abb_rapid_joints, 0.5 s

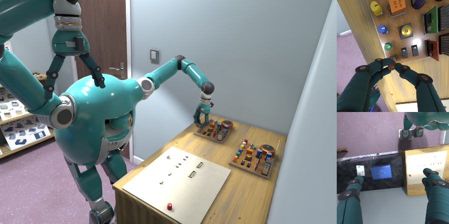R joints 29 146 29 86 -31 113 121, 330 -291 448, 0 0 -100, 0 100 0, 126, tips 0 -75 146, 12 74 147, -12 74 147. L joints 68 117 -54 121 -73 76 11, 354 439 70, -8 1 -100, 96 -26 -8, 5, tips 0 11 145, 12 -10 146, -12 -11 146. Torso joints 402. Base. Camera 850 -575 624, -54 74 -40, 79 61 5
T_ROB_R: MoveAbsJ [29.0,146.5,29.1,85.6,-30.8,113.3,120.9], vmax, fine, tool0;
T_ROB_R: g_MoveTo 126.1;
T_ROB_R: Set_thumb [0.0,-74.9,145.6];
T_ROB_R: Set_index [11.5,73.6,146.7];
T_ROB_R: Set_middle [-11.5,73.6,146.7];
T_ROB_L: MoveAbsJ [67.8,116.6,-54.0,120.8,-73.0,75.7,11.5], vmax, fine, tool0;
T_ROB_L: g_MoveTo 4.5;
T_ROB_L: Set_thumb [0.0,11.5,144.5];
T_ROB_L: Set_index [11.5,-9.6,145.9];
T_ROB_L: Set_middle [-11.5,-10.7,146.4];
Set_torso [402.1];
Set_base [0.0,0.0,0.0];

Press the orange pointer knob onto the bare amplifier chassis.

T_ROB_L: MoveAbsJ [66.8,115.6,-54.7,120.8,-74.2,74.3,9.0], vmax, fine, tool0;
T_ROB_L: g_MoveTo 0.0;
T_ROB_L: Set_thumb [0.0,-3.3,137.6];
T_ROB_L: Set_index [11.5,0.6,141.4];
T_ROB_L: Set_middle [-11.5,3.6,139.9];
